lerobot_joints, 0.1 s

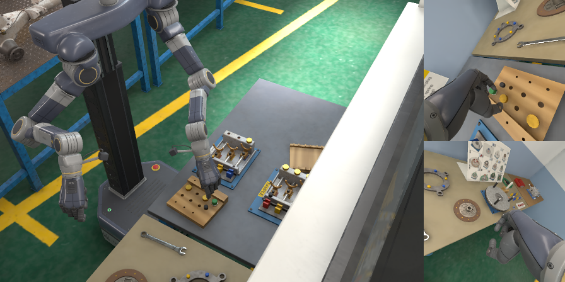R joints 107 53 -78 111 34 -83 39, 356 -522 221, 0 0 -100, 67 -75 0, 10, tips 18 29 106, 18 65 108, 6 43 74, -10 40 66, -21 39 59. L joints -10 44 -54 59 18 -55 28, 539 -130 69, 0 0 -100, -86 52 0, 21, tips 15 -22 124, 15 -72 125, 6 -43 74, -10 -40 66, -21 -39 59. Torso joints 621. Base. Camera 1178 -912 1358, -43 56 -71, 80 60 -2
{"right_j1.pos": 107.1, "right_j2.pos": 53.1, "right_j3.pos": -78.0, "right_j4.pos": 111.1, "right_j5.pos": 33.6, "right_j6.pos": -82.9, "right_j7.pos": 38.7, "right_grip.pos": 11, "right_thumb_x.pos": 17.6, "right_thumb_y.pos": 29.0, "right_thumb_z.pos": 106.3, "right_index_x.pos": 17.7, "right_index_y.pos": 65.1, "right_index_z.pos": 108.2, "right_middle_x.pos": 6.3, "right_middle_y.pos": 43.2, "right_middle_z.pos": 73.8, "right_ring_x.pos": -9.6, "right_ring_y.pos": 40.3, "right_ring_z.pos": 65.5, "right_little_x.pos": -21.3, "right_little_y.pos": 39.2, "right_little_z.pos": 59.2, "left_j1.pos": -9.7, "left_j2.pos": 43.9, "left_j3.pos": -54.1, "left_j4.pos": 59.0, "left_j5.pos": 17.9, "left_j6.pos": -54.9, "left_j7.pos": 28.0, "left_grip.pos": 22, "left_thumb_x.pos": 15.1, "left_thumb_y.pos": -21.6, "left_thumb_z.pos": 124.3, "left_index_x.pos": 15.3, "left_index_y.pos": -72.4, "left_index_z.pos": 125.2, "left_middle_x.pos": 5.9, "left_middle_y.pos": -43.0, "left_middle_z.pos": 73.6, "left_ring_x.pos": -9.8, "left_ring_y.pos": -39.9, "left_ring_z.pos": 65.6, "left_little_x.pos": -21.4, "left_little_y.pos": -38.7, "left_little_z.pos": 59.3, "t1.pos": 621.3, "forward.pos": 0.0, "left.pos": 0.0, "turn_left.pos": 0.0}

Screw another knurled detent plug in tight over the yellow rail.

{"right_j1.pos": 107.1, "right_j2.pos": 53.1, "right_j3.pos": -78.0, "right_j4.pos": 111.1, "right_j5.pos": 33.6, "right_j6.pos": -82.9, "right_j7.pos": 38.7, "right_grip.pos": 11, "right_thumb_x.pos": 17.6, "right_thumb_y.pos": 29.1, "right_thumb_z.pos": 106.3, "right_index_x.pos": 17.8, "right_index_y.pos": 65.0, "right_index_z.pos": 108.1, "right_middle_x.pos": 6.2, "right_middle_y.pos": 43.4, "right_middle_z.pos": 73.4, "right_ring_x.pos": -9.6, "right_ring_y.pos": 40.4, "right_ring_z.pos": 65.5, "right_little_x.pos": -20.6, "right_little_y.pos": 38.8, "right_little_z.pos": 59.3, "left_j1.pos": -10.0, "left_j2.pos": 43.6, "left_j3.pos": -54.1, "left_j4.pos": 58.1, "left_j5.pos": 17.5, "left_j6.pos": -53.6, "left_j7.pos": 28.2, "left_grip.pos": 22, "left_thumb_x.pos": 14.9, "left_thumb_y.pos": -21.6, "left_thumb_z.pos": 124.3, "left_index_x.pos": 15.6, "left_index_y.pos": -72.2, "left_index_z.pos": 125.6, "left_middle_x.pos": 5.9, "left_middle_y.pos": -43.2, "left_middle_z.pos": 73.9, "left_ring_x.pos": -9.9, "left_ring_y.pos": -39.9, "left_ring_z.pos": 65.8, "left_little_x.pos": -20.6, "left_little_y.pos": -38.9, "left_little_z.pos": 58.8, "t1.pos": 621.3, "forward.pos": 0.1, "left.pos": -0.1, "turn_left.pos": 0.0}
